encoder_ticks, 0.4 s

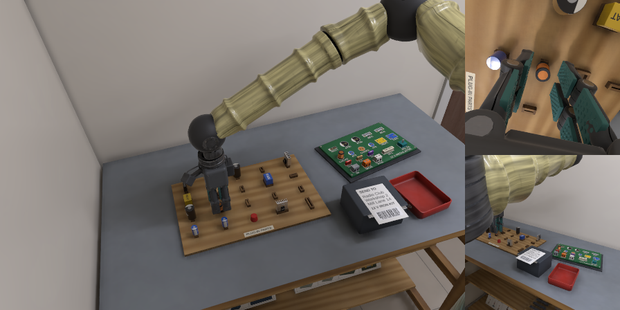R joints 106 20 59 96 -77 -64 0, 746 17 54, 0 -1 -100, 93 -36 1, 34. Torso joints 680. Base. Camera 170 311 766, 65 -40 -65, -59 -80 -9
3249,2278,2715,3143,1170,1324,2051,34,680,0,0,2048

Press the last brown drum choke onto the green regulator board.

3244,2275,2710,3139,1168,1330,2055,7,680,0,0,2048
